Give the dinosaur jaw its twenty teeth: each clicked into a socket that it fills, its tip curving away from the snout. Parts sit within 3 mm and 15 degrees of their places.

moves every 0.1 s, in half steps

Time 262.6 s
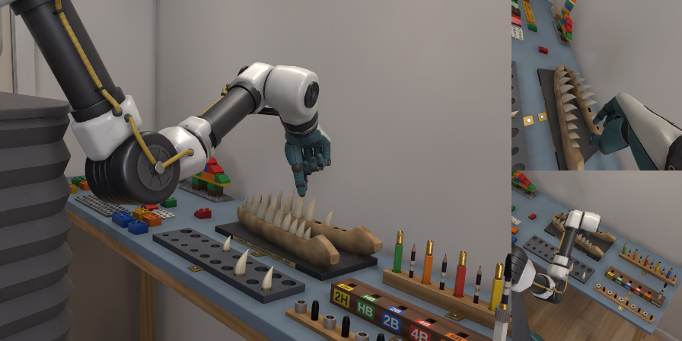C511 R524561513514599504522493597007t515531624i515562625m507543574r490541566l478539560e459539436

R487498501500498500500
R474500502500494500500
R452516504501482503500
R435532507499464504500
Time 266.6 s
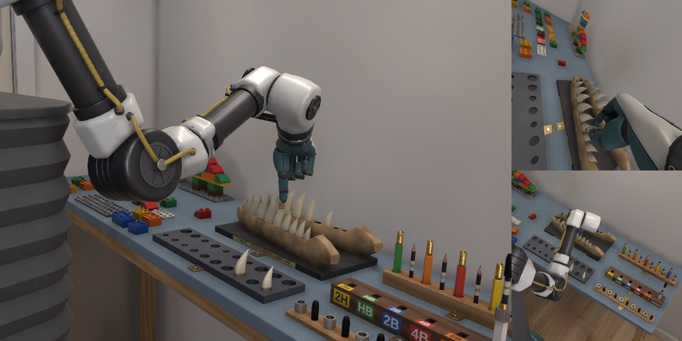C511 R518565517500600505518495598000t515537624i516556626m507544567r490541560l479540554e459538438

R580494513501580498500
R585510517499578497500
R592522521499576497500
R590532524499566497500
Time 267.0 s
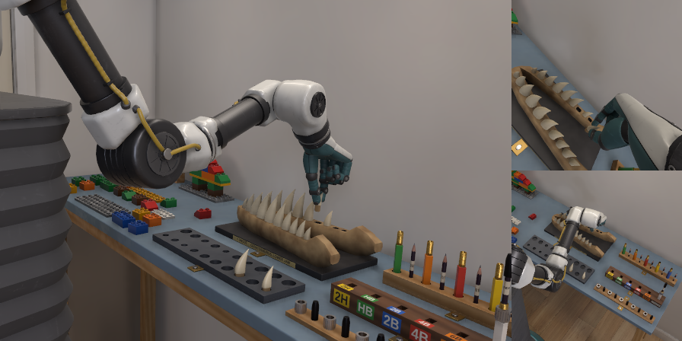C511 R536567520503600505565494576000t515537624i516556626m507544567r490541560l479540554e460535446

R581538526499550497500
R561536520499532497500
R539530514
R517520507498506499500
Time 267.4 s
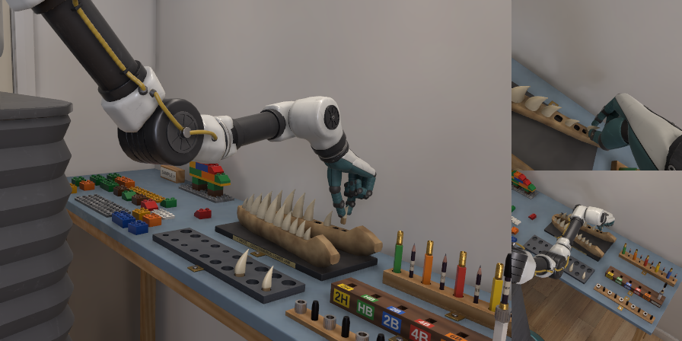C511 R547574524504600504578494562000t515537624i516556626m507544567r490541560l479540554e465529455

R505512503
R499504502
R496502499
hold
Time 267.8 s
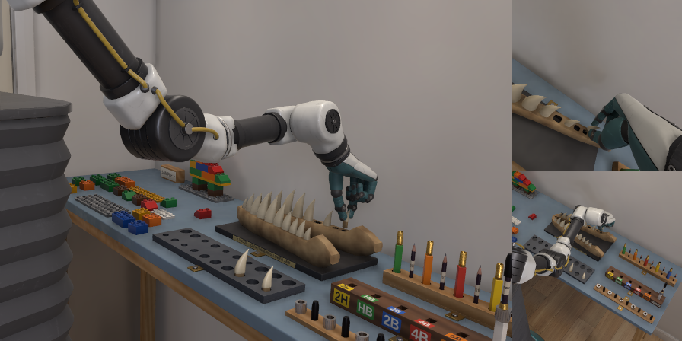C511 R548576524505600503579494562000t515537624i516556626m507544567r490541560l479540554e465527456

hold
hold
R497496498503506499500
R495498497503512499500
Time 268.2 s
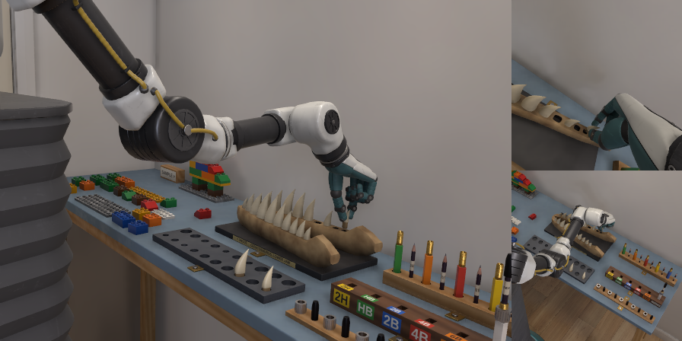C511 R548576524505600504580494560000t515537624i516556626m507544567r490541560l479540554e465528456

R495502497503510499500
R496504499
R498506499
R498508499
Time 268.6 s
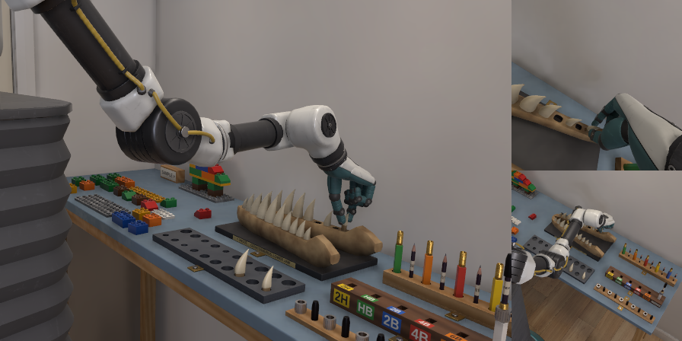C511 R548578524505600505582493557000t515537624i516556626m507544567r490541560l479540554e464528456

hold
R497500501
hold
hold
hold
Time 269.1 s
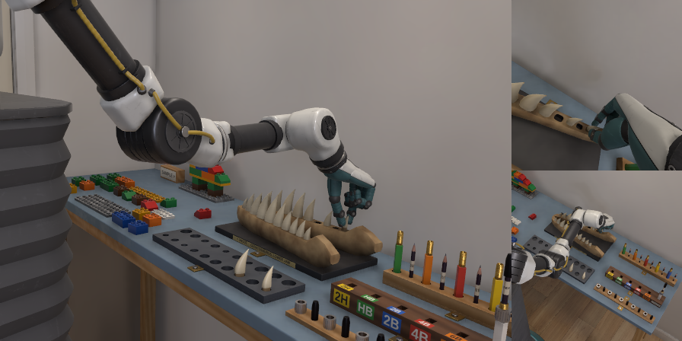C511 R548579524505600505582493557000t515537624i516556626m507544567r490541560l479540554e464528456

R497506498500502500500t502515495i503486495
R495520497500504500500t503526489i505475488
R492528497t505535482i507466481m500501498r500501498l500501499
R491532496i507466480l500501498
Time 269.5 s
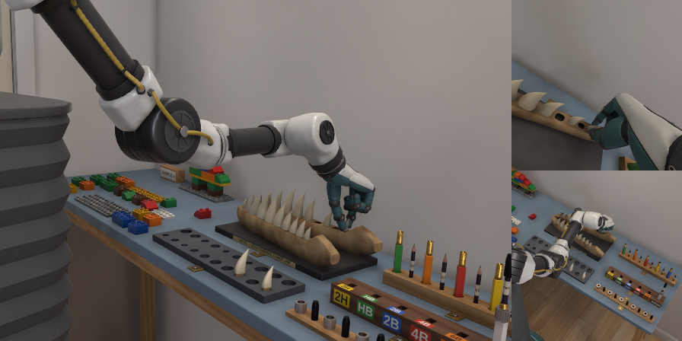C511 R548581524506600505583492555000t514539624i516556625m507544566r490542559l478541553e464528457

R487542494i507466480m500501498r500501497
R484550492m500501498l500501498
R484550492
R486546493
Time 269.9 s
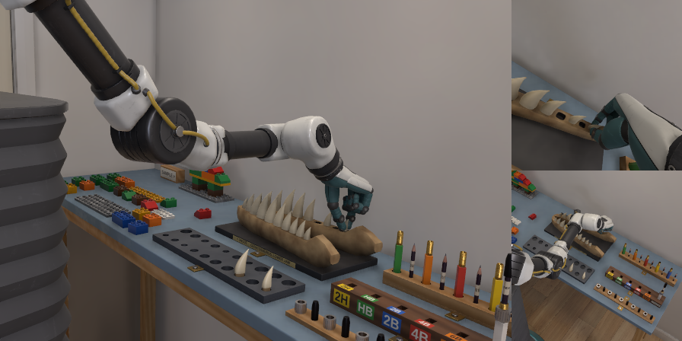C511 R547581524508599507583489555000t514541623i516557626m507545564r490542556l478542551e463529456

R492530494
R497512498
R498498499
R500488500
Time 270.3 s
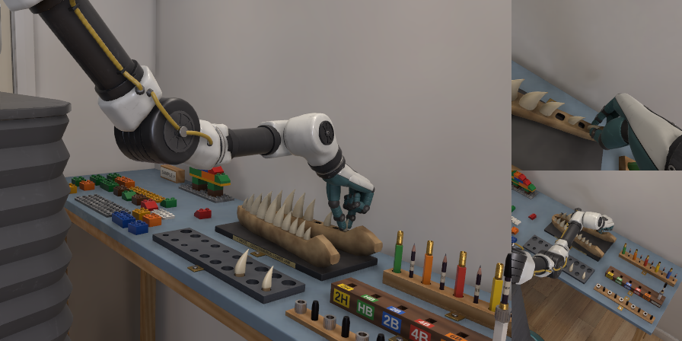C511 R547581524505600505583493555000t514540624i516556625m507545563r490542556l478542551e464529456

R499488502
R497488501
hold
hold
R497488501t504526488i505474487
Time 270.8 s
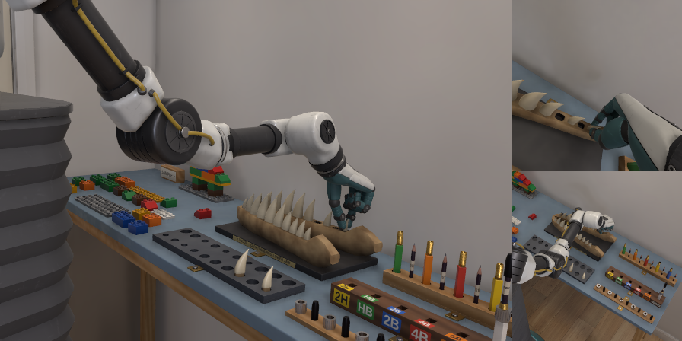C511 R548581524505600504583493555000t515540624i516556625m507545563r490542556l478542551e464528457

R497486501t501509497i501491497
Rt500499500i500501500
R498482499t500497500i500503500
R495472497500498500500t500496500i500505500
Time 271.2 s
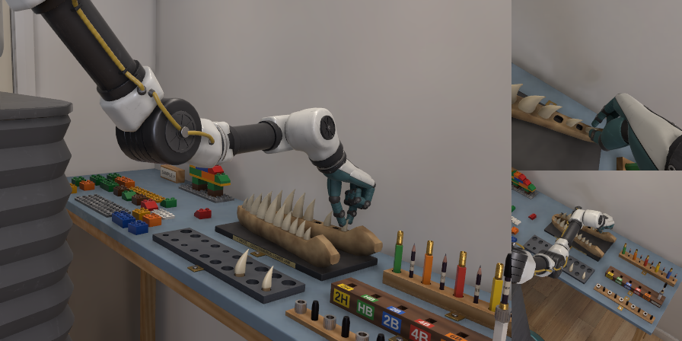C511 R548578524505600505583493556000t514537624i516558625m507545563r490542556l478542551e464528456

R491466492499496502500t500492500i499507500m500499505r500499502l501498502
R479454474500484500500t501494500m500500504r500498506l500499502
R464446454500468500500m500499506r500500505l500498505
R445458431497446501500m499501504r500499503l500500504
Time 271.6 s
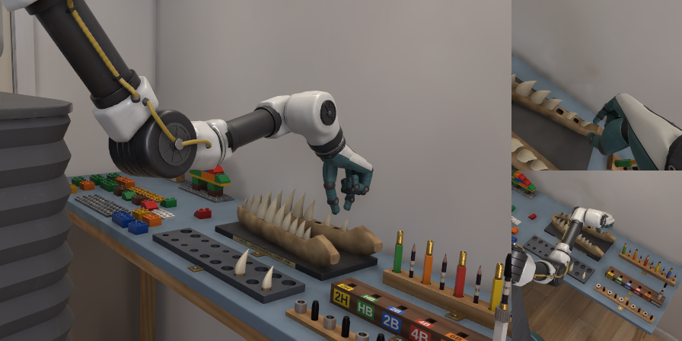C511 R543569518505600506574493567009t515531624i515564625m507544569r490541562l478540555e463532450

R433474416497426501500m499500502r500500502l500499502
R432494415499416502500m500500502r500500502l500500502
R437504421499414502500i500499500m500500502r500500502
R442514429499414502500r500500502
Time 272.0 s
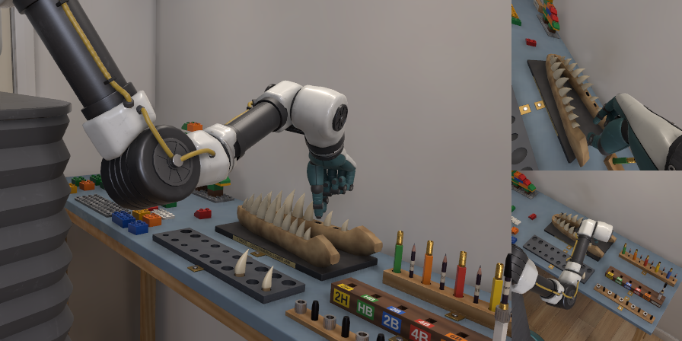C511 R531569502502600505527494596009t515530624i515564625m506545572r490541564l478540558e467536425

R445520431499414502500m500500502r500500502l501500502
R447524433499416502500r500500502
R446524430499418502500m500499501
R440528421501420503500m500499501l500499501
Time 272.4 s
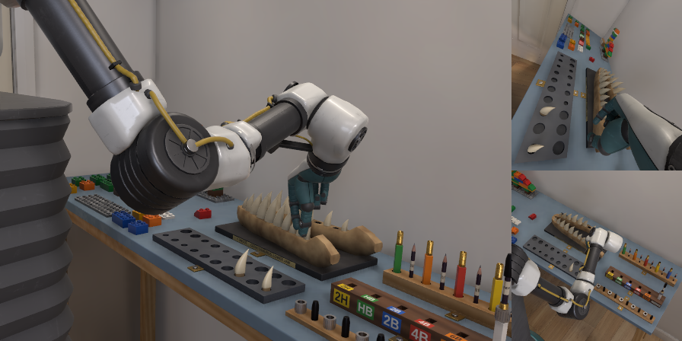C511 R520574488499600505470495595008t515530624i515563625m506544573r490541566l479540559e473531410

R436532416501424503500
R437534421500442500500
R446532434500462500500
R464528456499482502500
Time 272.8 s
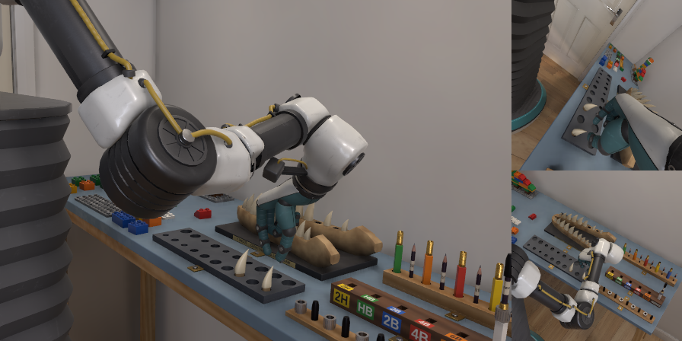C511 R509580474498600505439495579008t515530624i515563625m506544574r490541566l478539560e473529398

R483520479
R494512494
hold
hold
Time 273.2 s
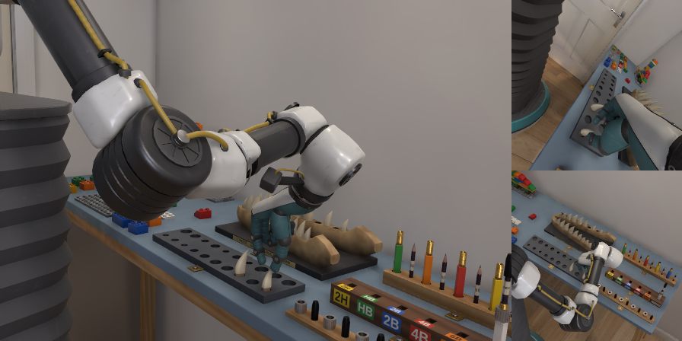C511 R508583472497600504438495578008t515530624i515563625m506544574r490541566l478539560e472529396

hold
R497508501500502500500
R497518501500504500500
R497528501
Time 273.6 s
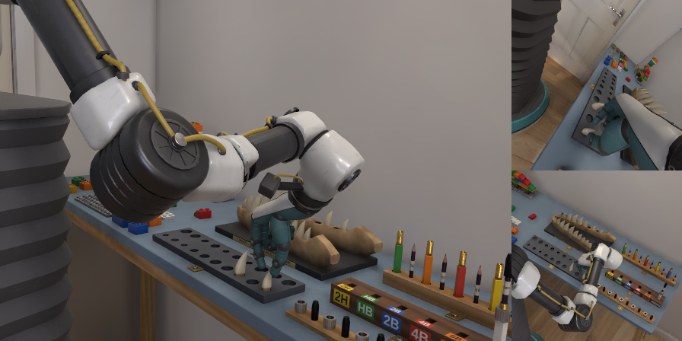C511 R508585472497600504439495579008t515530624i515563625m506544574r490541566l478539560e471529397

R499528502t500504500i500495500
R499520502
R499512502i501495500
Rt500503500i501495500
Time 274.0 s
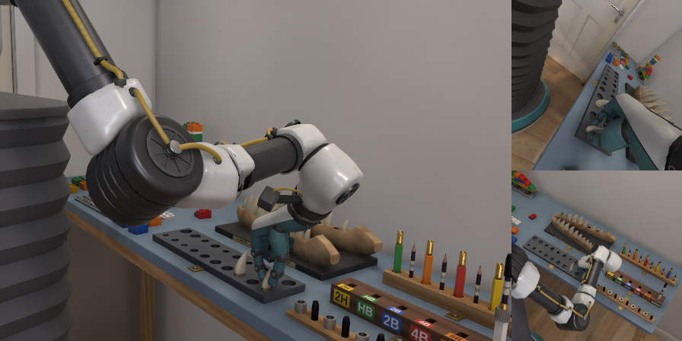C511 R508590472497600504439495579002t515534624i516558626m506544574r490541566l478539560e470531399

Rt500503500i501495500
Rt500501500i500498499
Rt500504498i500495497m500500498r500500498l501501498
Rt500505498m500500497r500500497l501500497
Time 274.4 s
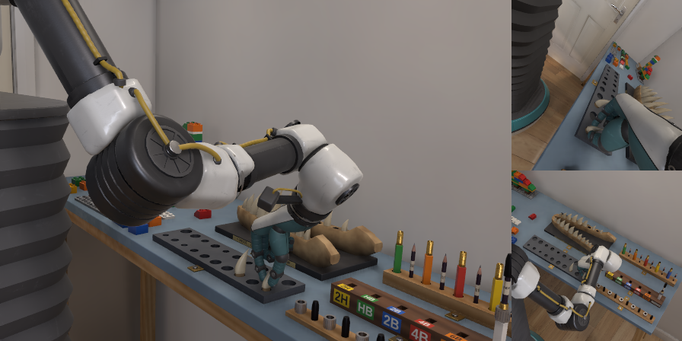C511 R508590472497600504439495579001t515534624i516556625m506544573r490541565l479539559e470531399

Rt501507498i501494498m500500497l501500497
R499494502i501495499m500500497r500500497l500500497
R497478501m500500497r500500497
R501458503i501494499m500500497l500501498
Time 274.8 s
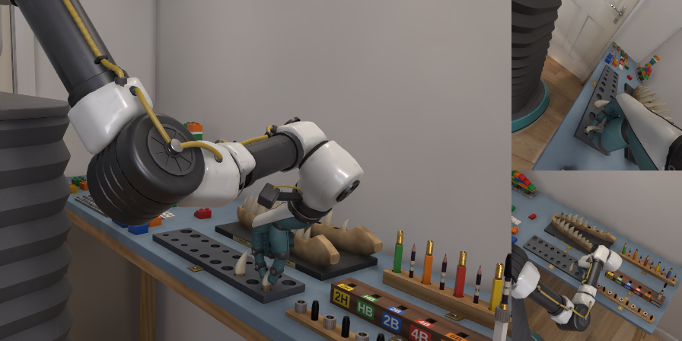C511 R508587472497600504439495579000t515535624i516557625m506544569r491541561l479539555e470531398

R507438514500506500500m500500497r499501498
R519426530500518500500
R538428557500540500500
R555438576500560500500
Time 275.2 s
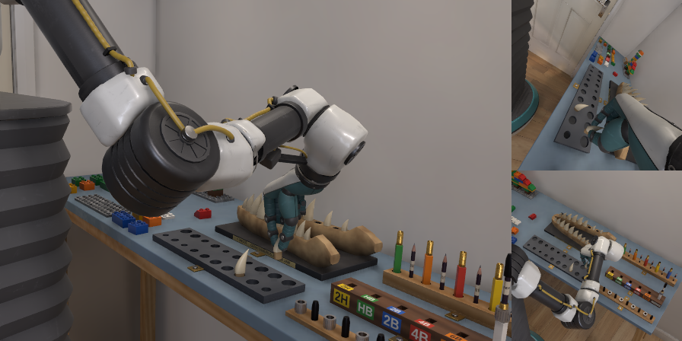C511 R513574480498600505455495589000t515535624i516556626m507544567r490541560l479540554e474528398

R563456586500576500500
R560472582500582500500
R555484579500584500500
R552490576501582498500
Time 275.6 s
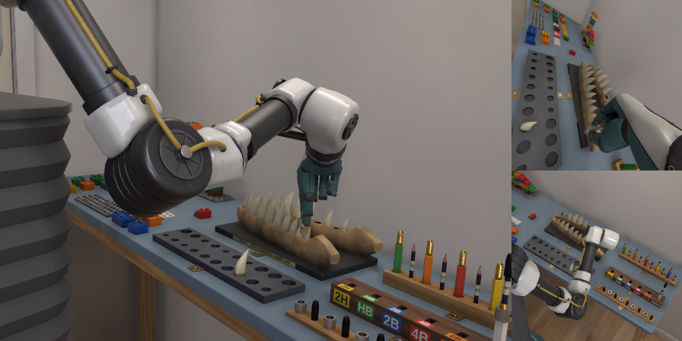C511 R526569496499600505509495599000t515535624i516556626m507544567r490541560l479540554e471533411

R550498575501582498500
R551504578499580497500
R551510585499580497500
R551512592499574497500
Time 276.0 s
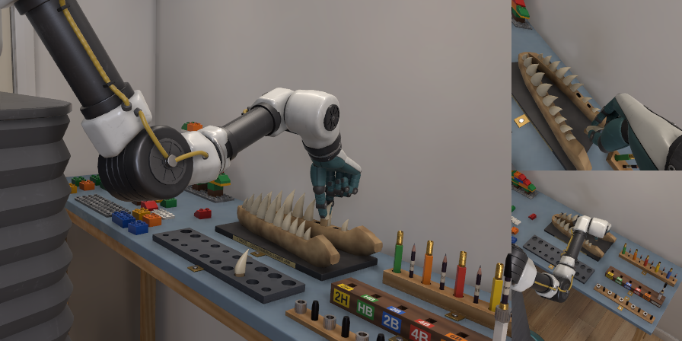C511 R537571511502600505559495580000t515535624i516556626m507544567r490541560l479540554e463537434

R544516595499560497500
R535516587498542496500
R522516563498524496500
R510512538499510497500
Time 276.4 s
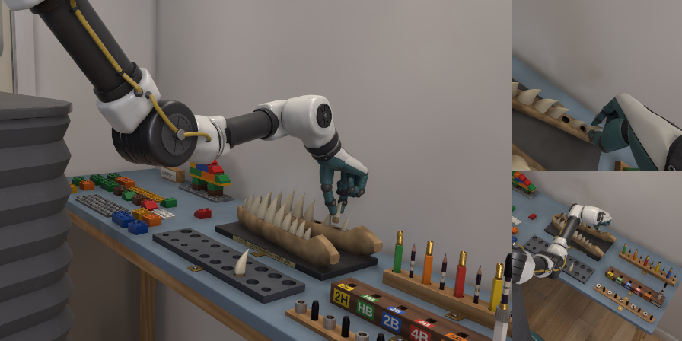C511 R544574527504600504578494562000t515535624i516556626m507544567r490541560l479540554e462529456

R502510516
R498508506
R497504501
hold
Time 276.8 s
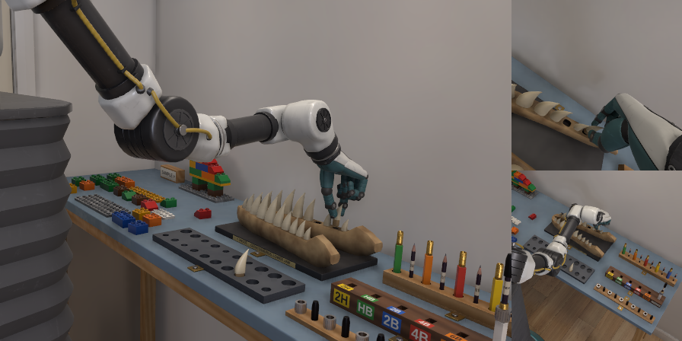C511 R544576528505600504578494562000t515535624i516556626m507544567r490541560l479540554e463528459

hold
R496498499501508496500
R494500498504512491500
R493502500504510493500
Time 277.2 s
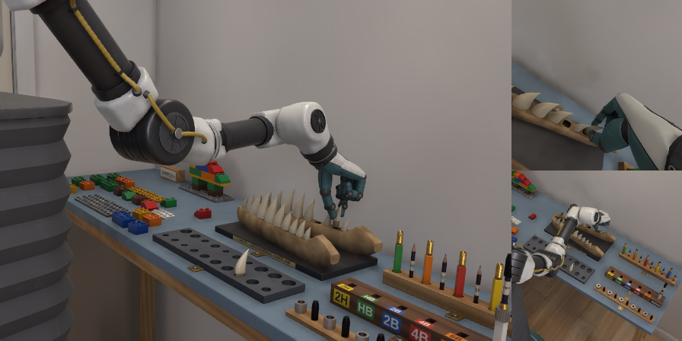C511 R544576528508600505581490558000t515535624i516556626m507544567r490541560l479540554e461529458

R496504499
R498506499
R498510499
hold
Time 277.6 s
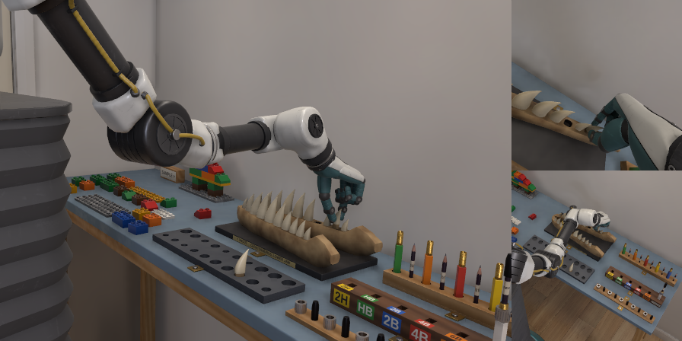C511 R544578528509599505582490557000t515535624i516556626m507544567r490541560l479540554e460529458

R497500501
hold
hold
R496508499501502498500t501513496i502485494
R494520498501504498500t503525490i505473487l500500499
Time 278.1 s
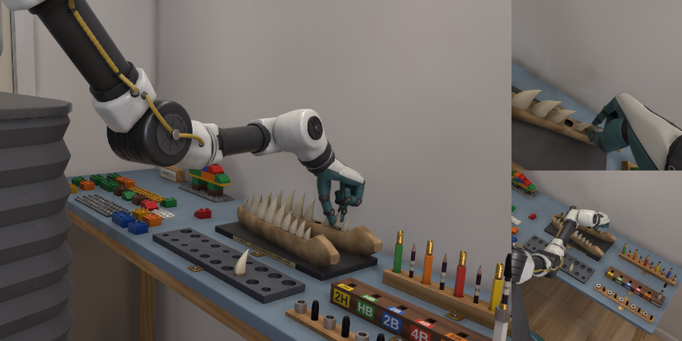C511 R544580528509599506582489556000t515535624i516555626m507544567r490541560l479540554e460529458

R492530497t505535483i508465479m500500498r500501498l500501498
R492532494
R488544492t506535482m500501497r500501497l500501498
R486550493t505534482
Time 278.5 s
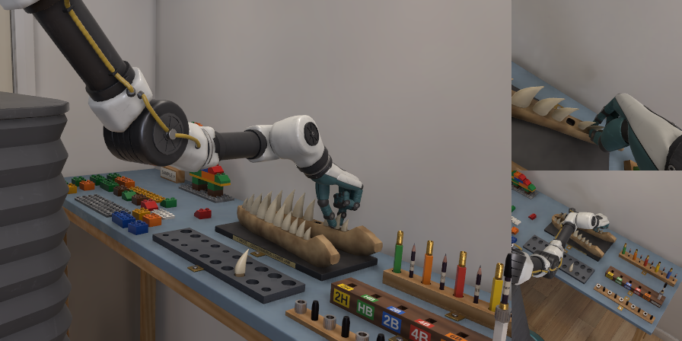C511 R544581528512599508582486555000t514537623i516556626m507545564r490542557l478541552e460529458

R486552493t505534483r500501498
R488548492494500506500
R493530496
R497512498
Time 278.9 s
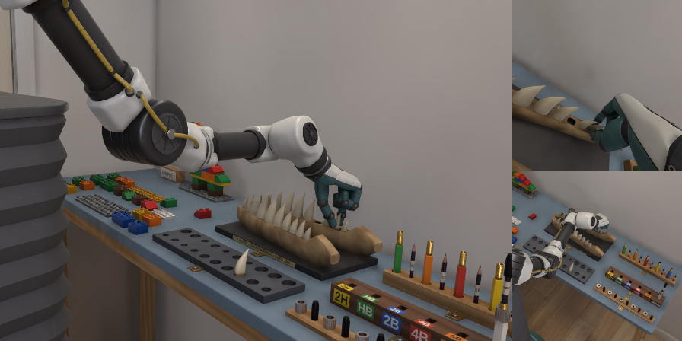C511 R543581528511599507582487555000t514538623i516557626m507545564r490543556l478541551e460529458

R500500500
R500490500
R500488500
hold
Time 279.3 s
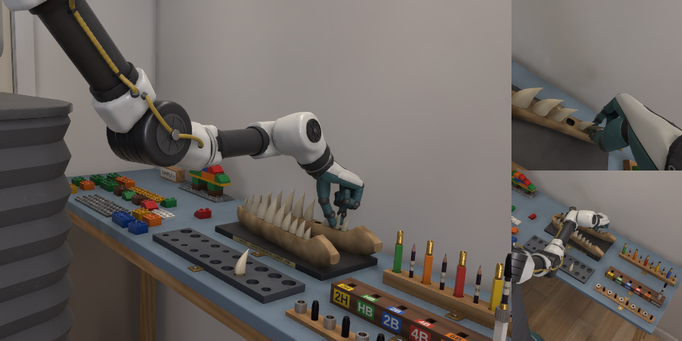C511 R544580528509599505582490556000t515537623i516555625m507545563r490543556l478541551e460529459

hold
Rt503527488i505473487
R498488499t501510497i502490497
R498486499t500499500i500501500
R497484501t500497500i499503500
R496474499t500496499i499505499
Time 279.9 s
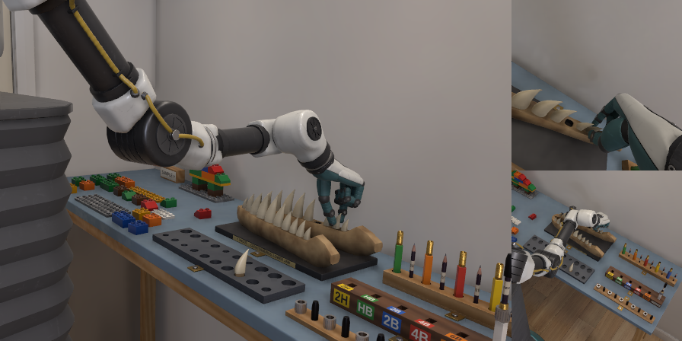C511 R544579528510599505582489556002t515534624i516557626m507545563r490543556l478541551e460529458

R488468497500496500500t500494500i499508500m500500502r500498503l500499502
R472458488499488502500t500496501i499506500m500497505r500497504l501498505
R454452476497476501500t500498501m500499507r500498507
R430460457496458499500m500500503
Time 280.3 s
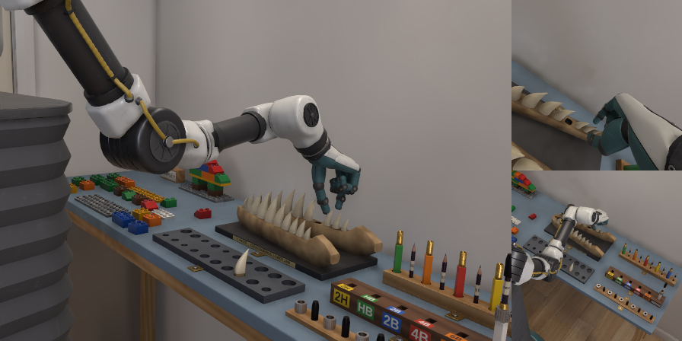C511 R540571526509599505578490562009t515529624i515564625m507543568r490540561l478539556e458533455

R414476442496440499500m500500502r500500504l500500502
R414492434494426498500m500500502l500500502
R421502435495420497500r500500502
R427512436495420497500m500500502l500500502
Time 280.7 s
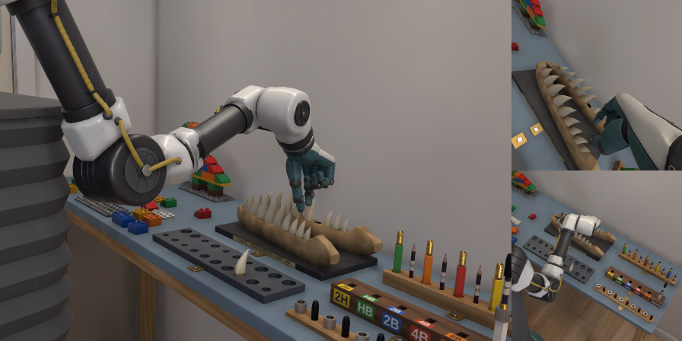C511 R524569514509599506542491590009t515530624i515564626m507543571r490540565l478539558e454540437

R433516438495422497500m499500502r500500501
R434520436497424498500m499500502l501500501
R434522434497424498500m500500502
R430528428497430498500m500501502
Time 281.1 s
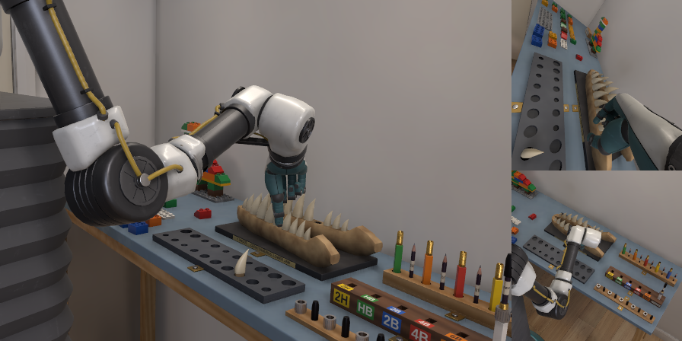C511 R511573502509599507491493599009t515530624i515564626m506543573r490540566l479539559e458541418

R427530426497436498500
R432532432498454499500
R446530444500472500500
R468526466500488500500
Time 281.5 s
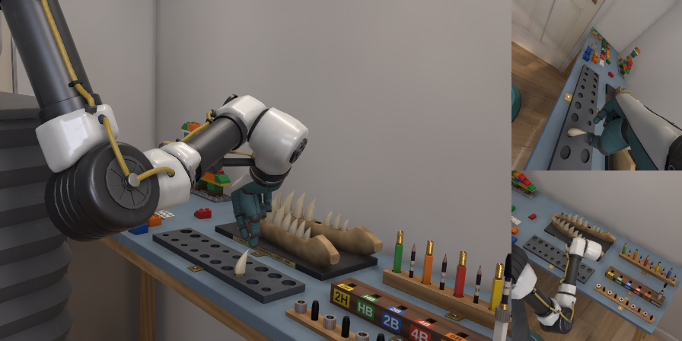C511 R498579488508599509458495591010t515530624i515564626m506544574r490540566l479539559e457539403

R486518485
R494510498499498502500
hold
hold
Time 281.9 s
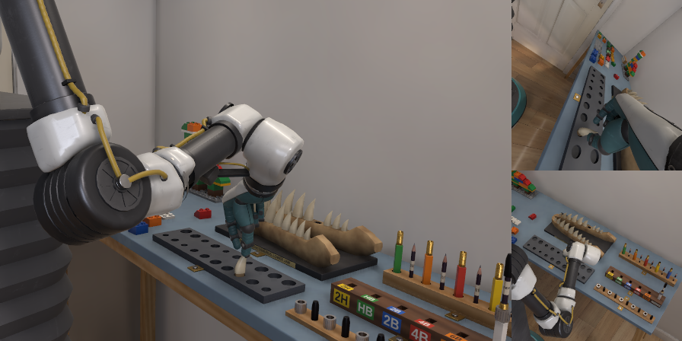C511 R496582486507599509456495590010t515530624i515564626m506544574r490540566l479539559e456539401

hold
R500498500
R500504500
R499514502
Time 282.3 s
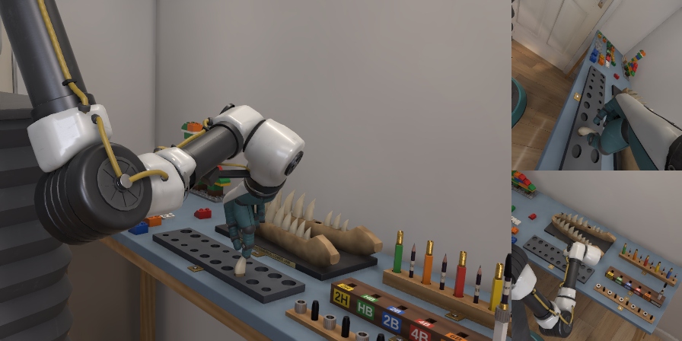C511 R496583486507599509456495590010t515530624i515564626m506544574r490540566l479539559e456539401

R499524502
R499528502
R499526502t500505500i501495500
R499516502
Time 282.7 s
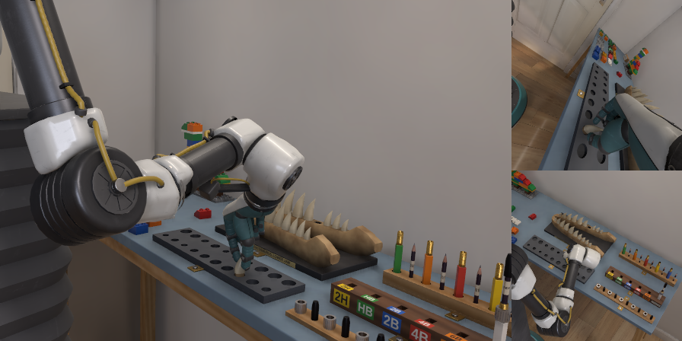C511 R496588486507599509456495590006t515532625i516562626m506544574r490540566l479539559e454540402

R499508502t500505500i500494500
Rt500505500i500494500
Rt500503500i500498500
Rt501504498i501496498m500500499
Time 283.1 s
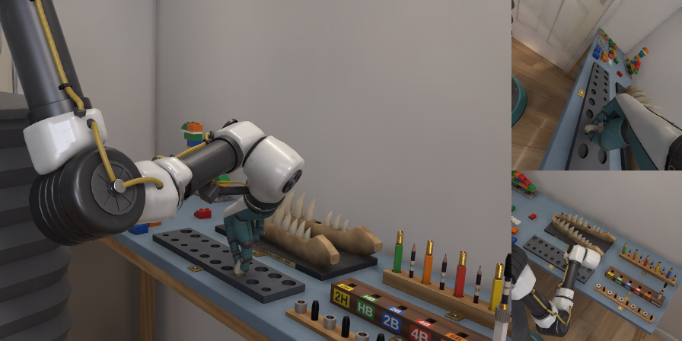C511 R496589487507599509456495590002t515535625i516559626m506544574r490540566l479539559e454540403

Rt501508497i502492497m500500497r500500497l500500497
Rt501508497i502491497
Rm500500497r500500497
Rt501508498m500500497r500500497l501501498
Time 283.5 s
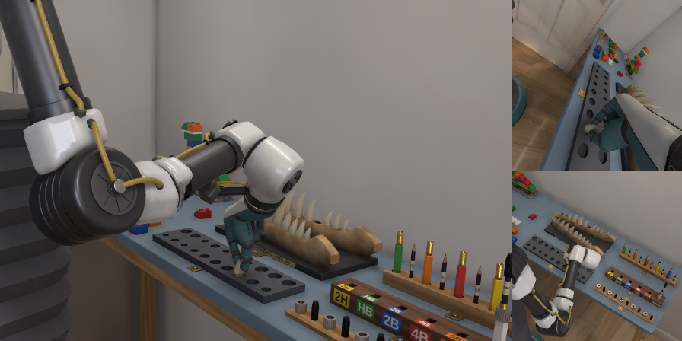C511 R496589486507599509456495590001t515535624i517558625m506544571r490540563l479539557e454540403

R499498502m500500497l501501498
Rm500500497r500500497l501501498
Rm500500497r500500497l500500498
hold
Rm500500497r500501497l500500498
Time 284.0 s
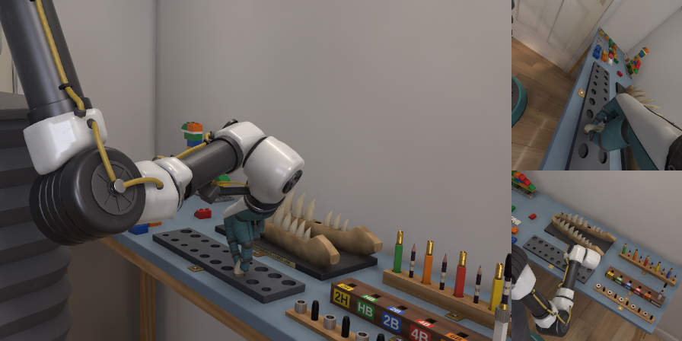C511 R496589487507599509456495590001t515535624i517558625m506544567r490540559l479540553e454540403

R499496502
R499480502m500500497l500501498
R499458504500502500500
R509436516500508500500m500501498r499501499
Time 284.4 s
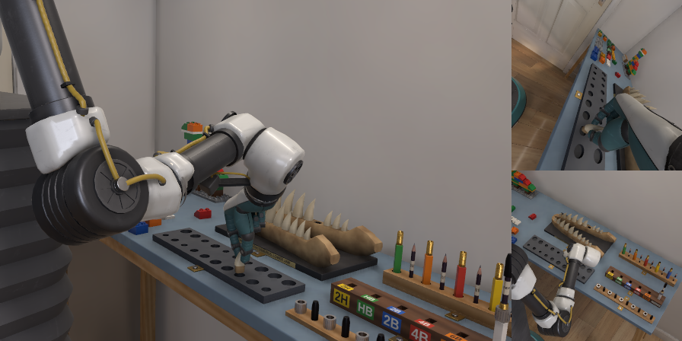C511 R497584487507599509457495590001t515535624i517558626m506544563r490541557l478541551e455540402

R520422531500516500500
R542416555500536500500
R562420576500556500500r500502499
R575434589500574500500
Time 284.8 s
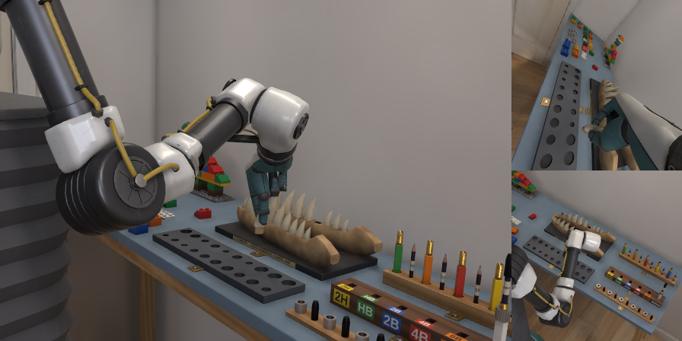C511 R507569498509599507484495599001t515535624i517558626m506545563r490543556l478541551e458540411

R576454590500582500500
R576474588499586497500
R578490584499584497500
R575510585499578497500
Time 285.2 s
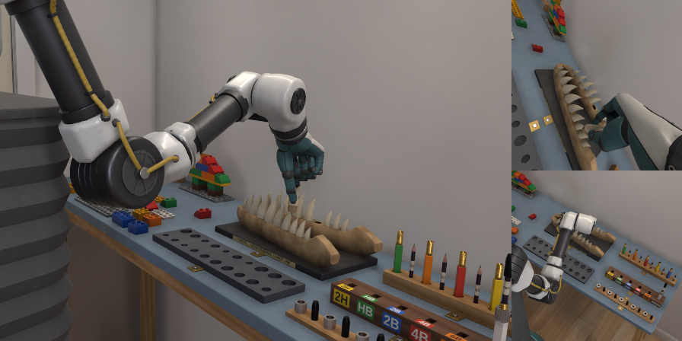C511 R522565515511599501540495591001t515535624i517558626m506545563r490543556l478541551e453540437

R573524585499572497500
R561532585499560497500
R548532583499544497500
R533530568499528497500
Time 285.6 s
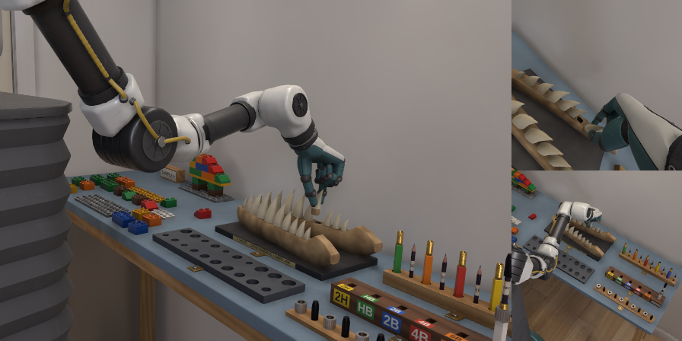C511 R534571532510599496571495570001t515535624i517558626m506545563r490543556l478541551e455532459

R518524548499514497500
R506520526
R499514512
R498506503501500498500
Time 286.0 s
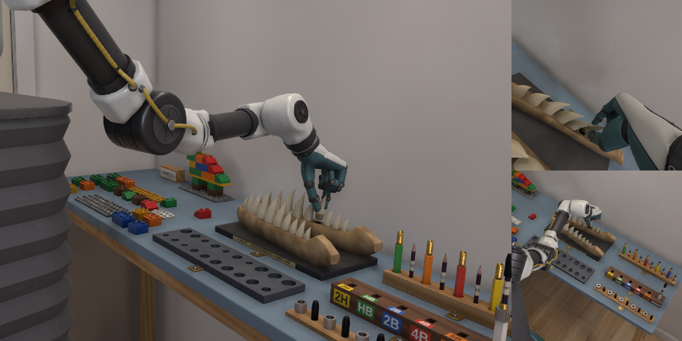C511 R536575537511599496574495568001t515535624i517558626m506545563r490543556l478541551e457526466

R496502499
hold
hold
Rt502508497i500492497
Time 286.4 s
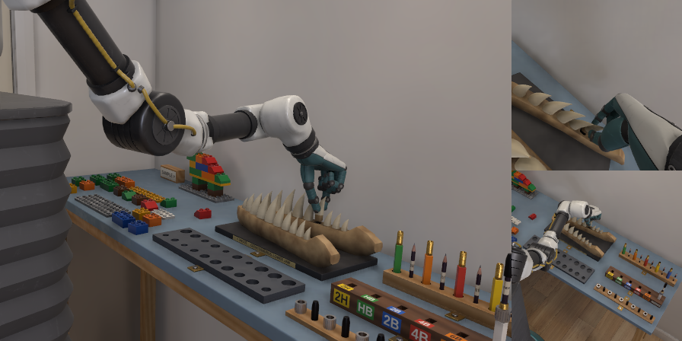C511 R536575537511599496574494567001t515535624i517558626m506545563r490543556l478541551e457526465

hold
hold
hold
hold
R497494498
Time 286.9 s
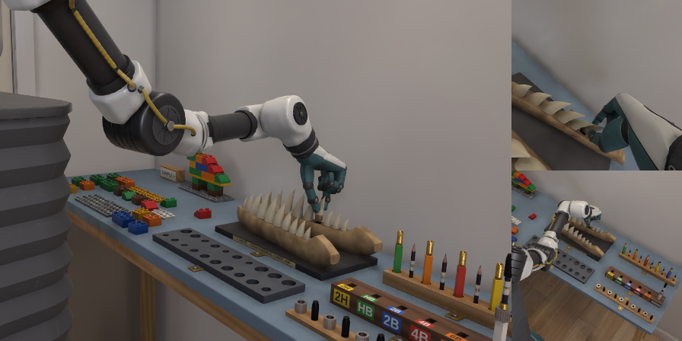C511 R536575537511599496574494567001t516535624i516558625m506545563r490543556l478541551e457526465

hold
hold
hold
R497498498501498498500
R497498498501494498500
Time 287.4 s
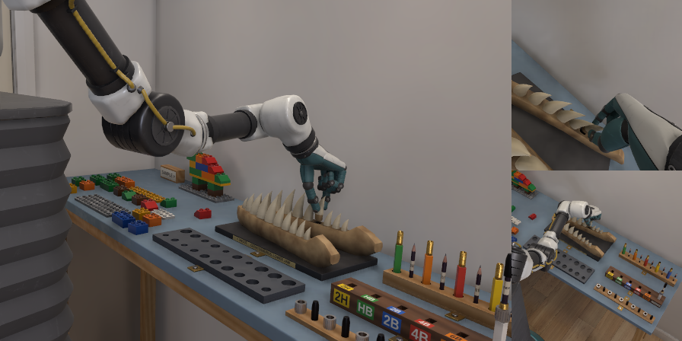C511 R536575536512599496573494568001t516535624i516558625m506545563r490543556l478541551e457527465

R495502497
R497502498
R498508499
R497508501
